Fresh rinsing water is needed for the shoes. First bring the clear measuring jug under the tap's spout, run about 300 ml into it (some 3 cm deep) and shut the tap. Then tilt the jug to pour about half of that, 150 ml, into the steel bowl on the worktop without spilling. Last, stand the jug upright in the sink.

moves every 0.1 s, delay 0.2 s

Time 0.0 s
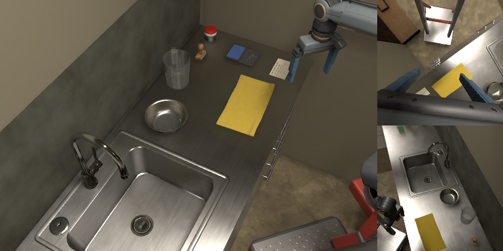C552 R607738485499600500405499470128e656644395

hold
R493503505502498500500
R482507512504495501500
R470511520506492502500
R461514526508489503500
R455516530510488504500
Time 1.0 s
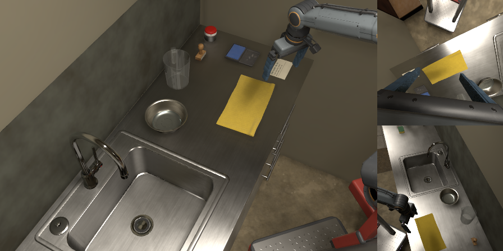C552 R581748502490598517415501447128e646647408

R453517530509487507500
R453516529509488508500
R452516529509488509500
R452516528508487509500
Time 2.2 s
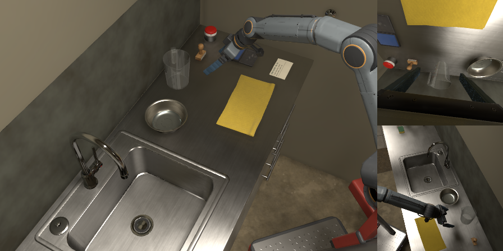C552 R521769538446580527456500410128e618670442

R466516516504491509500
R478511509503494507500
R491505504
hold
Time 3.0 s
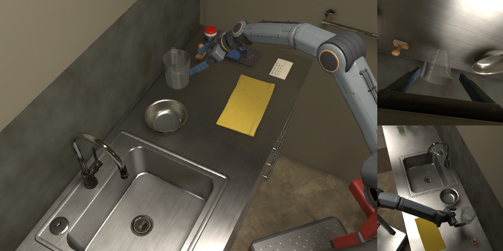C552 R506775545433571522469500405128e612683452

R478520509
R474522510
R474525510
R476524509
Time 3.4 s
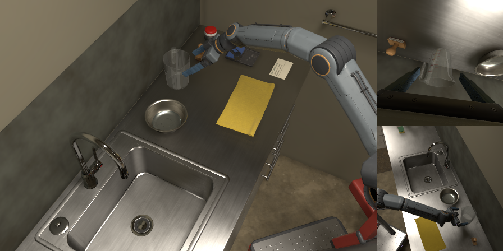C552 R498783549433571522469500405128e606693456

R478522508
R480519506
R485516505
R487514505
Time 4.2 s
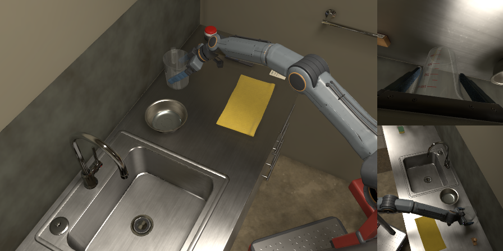C552 R484797553433571522469500405128e597714462

hold
R500499500500500500460
R500499500500500500460
R500500500500500500460
hold
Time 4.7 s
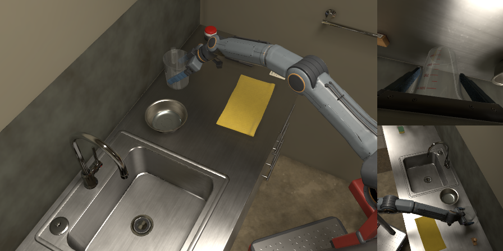C552 R484797554433571522469500405128e597714462

hold
R500500500500500500490
R500498500500500500490
R500490500500500500490
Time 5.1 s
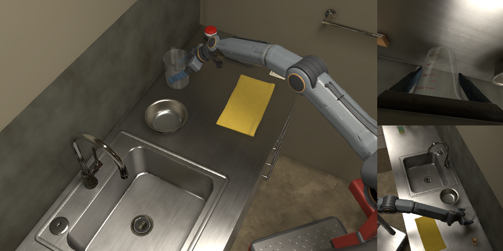C552 R484797554433571522469500405115e597714462

R500480500
R500475500
R500477500
R500486500
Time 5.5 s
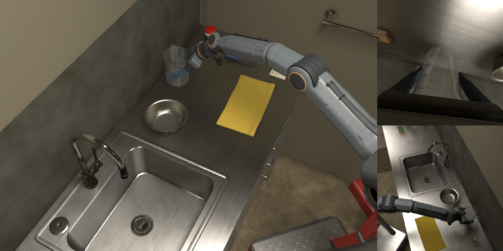C552 R484791554433571522469500405115e597711461

hold
R500499500
hold
hold
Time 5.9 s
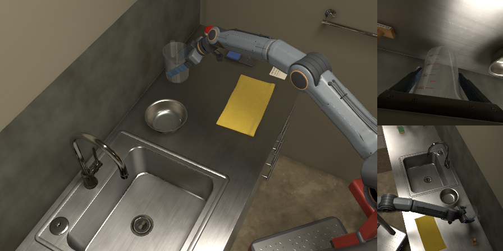C552 R484787554433571522469500405115e598710460

hold
R497492494500504500500
R493484486500509500500
R488478474501511500500
R485479466500511500500
R484480460500510500500
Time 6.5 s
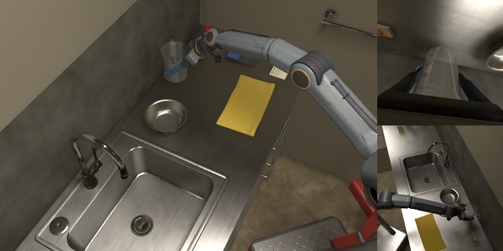C552 R480781546436571530457500410115e597701454

R484482458500510500500
R485484457500509500500
R486485456500508500500
R488486454500507500500
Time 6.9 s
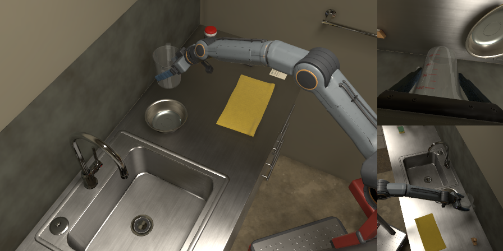C552 R474775530440570538446500416115e594689441

R489489454500507500500
R491491454499507500500
R492493453499506500500
R494494452500506500500
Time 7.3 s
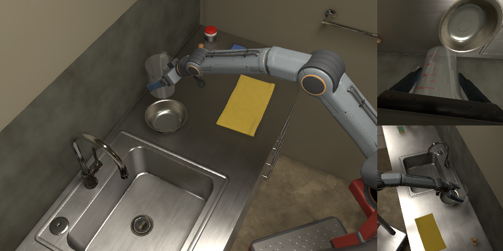C552 R469770511444570544438500422115e593680428

R495496452500506500500
R496499451500505500500
R497501452500505500500
R498504451500505500500
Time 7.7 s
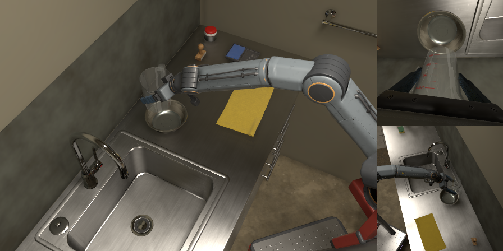C552 R467768490448570549431500427115e592675417

R499505450500504500500
R500509451499503500500
R501512453499503500500
R501515453500503500500
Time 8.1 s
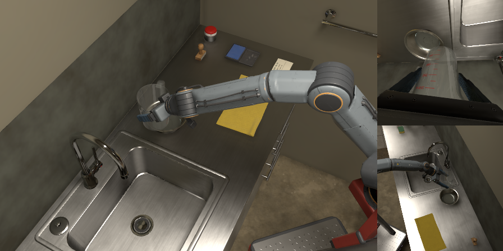C552 R467772467452570552427500432115e591672406

R501516453500503500500
R500520455499503499500
R500521456500503499500
R498525457500504500500
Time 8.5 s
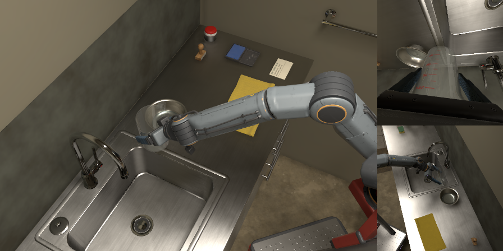C552 R467779448455571554423500436115e589673397

R497526458500504500500
R495528460500503500500
R494529461500503500500
R491530463499504500500
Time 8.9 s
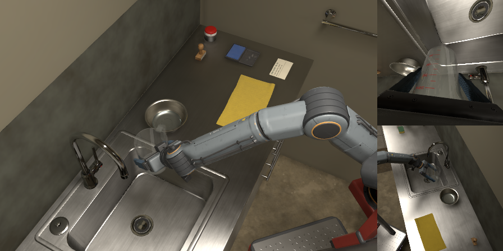C552 R465791430458571557420500440115e582678389

R488531465499504500500
R486533467500505500500
R485533468500505501500
R483533469500506501500
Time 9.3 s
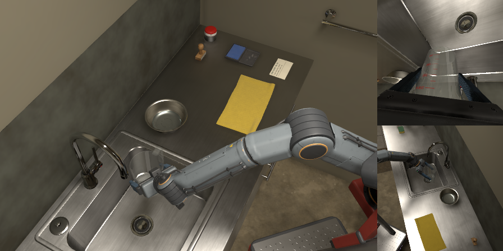C552 R461803417462571559416500445115e573690380

R482534472500506501500
R480537474500507500500
R481537478500507500500
R485540484500506500500
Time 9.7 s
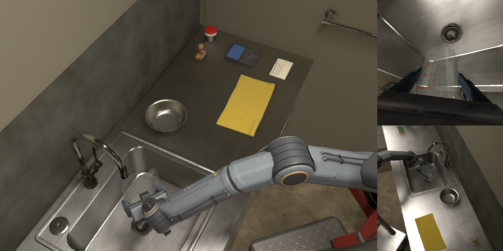C552 R453818405468571563411500454115e564709372

R491540491501505501500
R495534496
R498527498500501501500
R500518500
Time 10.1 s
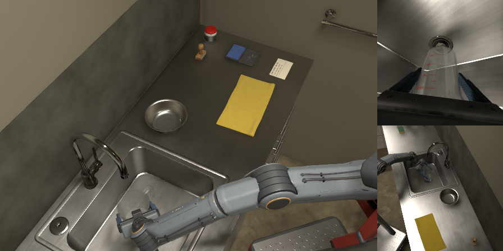C552 R449834400473571565408500461115e558731369

R500512500500500500513
R500505500
hold
hold
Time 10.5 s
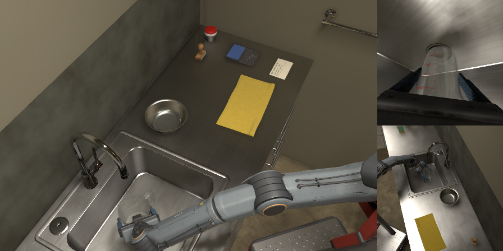C552 R449840400473571565408500462115e558736369

hold
hold
R502492496
R504483492
R506472487
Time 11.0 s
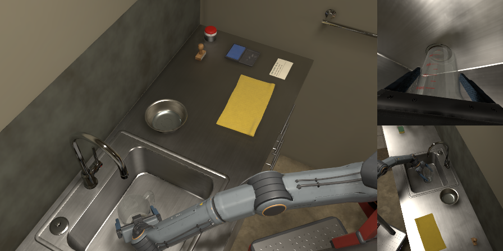C552 R449838399473571565408500462128e558735368

R507467485
R507462483
R508461483499500500495
R507465484498495499500
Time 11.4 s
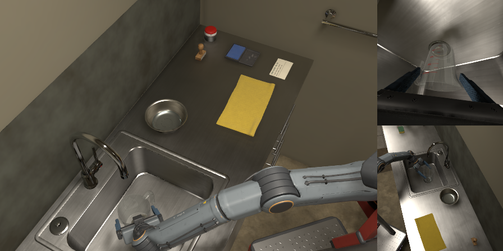C552 R451825393472571565408500461128e561723365

R506469489497489497490
R505473496495485496500
R506474503495484497494
R507476509495483497500
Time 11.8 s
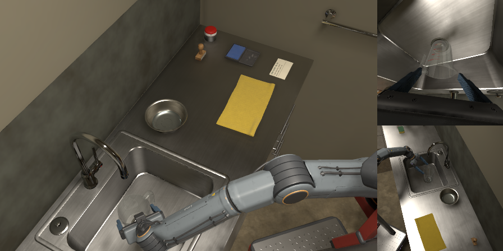C552 R454812388466574558414500449118e567705366

R507477513495482496494
R506478519496482496500
R505479521496482496494
R503480525497482496500
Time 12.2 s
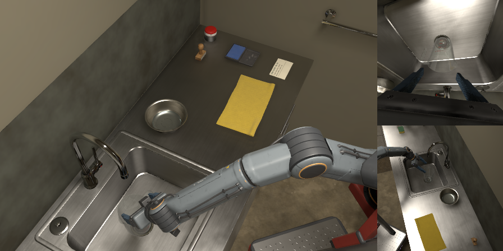C552 R456802393456579543430500428106e575688375

R501482528498483497492
R499483530498482497500
R497483532499482498493
R493485534500482500500
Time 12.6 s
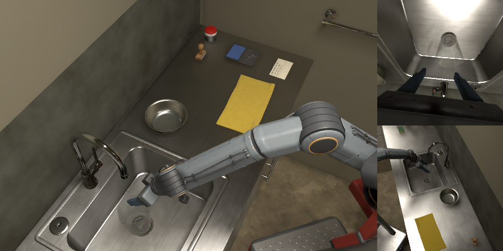C552 R457794405450582527452500412092e582679386

R490486534501482501491
R485486535501483503500
R482486532501483504492
R479487530501484505500
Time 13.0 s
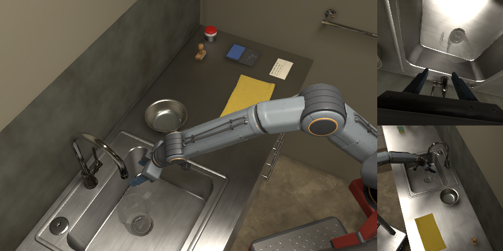C552 R453787419444581514476500403076e584678397

R477486529501484507491
R474485526501484509500
R472485523500485511493
R472485518499486512500
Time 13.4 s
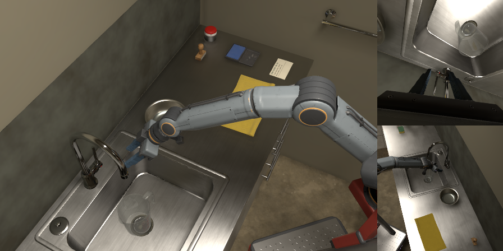C552 R441781433433574499502500400052e582682407

R473486515498486513492
R475488509498486513500
R477490506497486514496
R482493501497488513500
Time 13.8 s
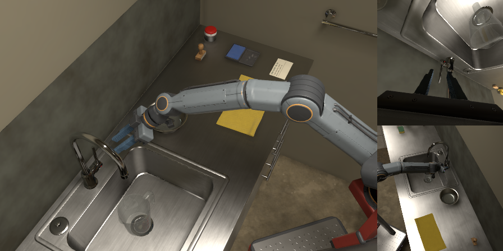C552 R431776438424563485519499402044e578691416

R487496499497490511500
R492498497498493507500
hold
hold
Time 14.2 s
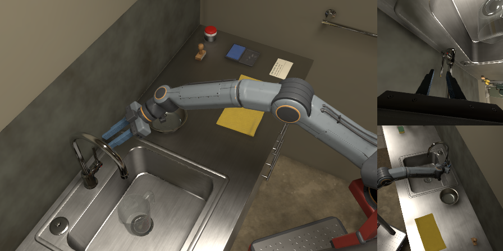C552 R425774439419550471534500406040e575700422

hold
R499501499
R493503496
R486506493
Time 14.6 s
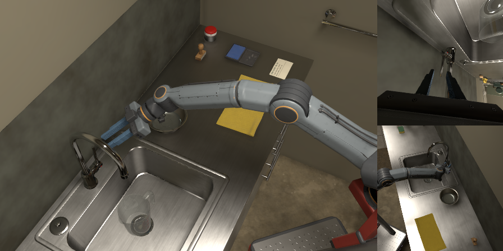C552 R425774438419550470534500406040e574701422

R478509490
R474510489
R476510489
R480509491
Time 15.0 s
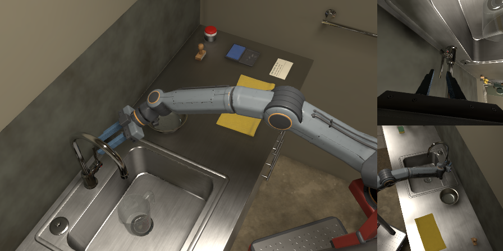C552 R415778434419550470534500406040e569710421

R486507495
R490506497
R495502498
hold
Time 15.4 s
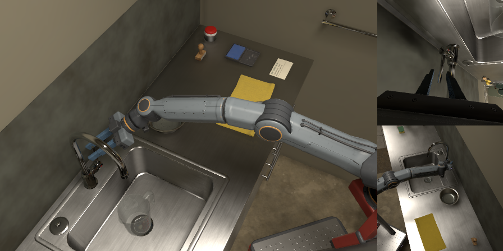C552 R410781432419550470534500406040e565720419

hold
R500500500500500500460
hold
hold
hold
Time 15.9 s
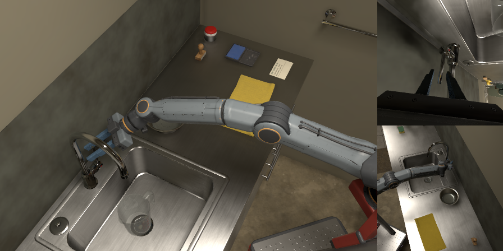C552 R410781431419550470534500406040e565721419

hold
hold
R500500500501500501500
R503500498504500506500
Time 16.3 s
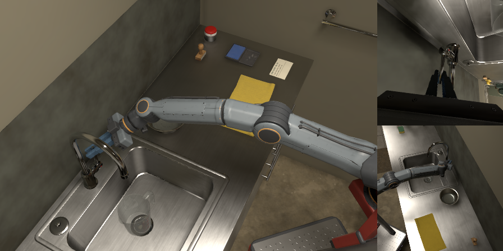C552 R410781431419550470534499406012e565721419

R506499496507500511500
R508500495509500512500
R508501495509500512500
R508502495509500512500
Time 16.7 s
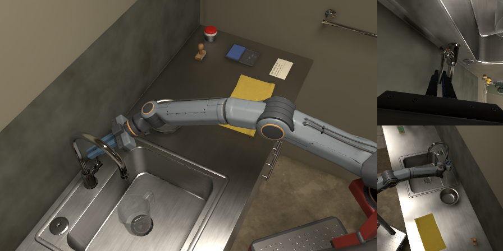C552 R412780430413540472533508406012e567713418

R508503495510500511500
R508504495510500511500
R507504495510500511500
R504504496507500506500
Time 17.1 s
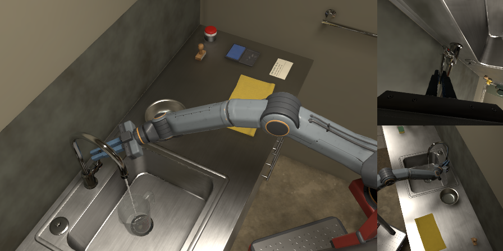C552 R416780428406524476529524408012e568709417

hold
R499503499
hold
hold
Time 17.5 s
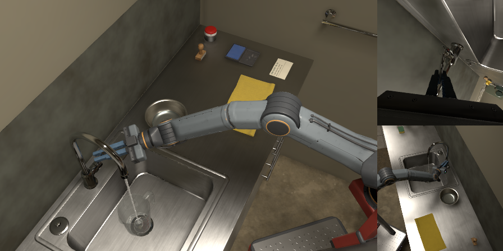C552 R417781428405521477529527408011e568709417

hold
hold
hold
hold
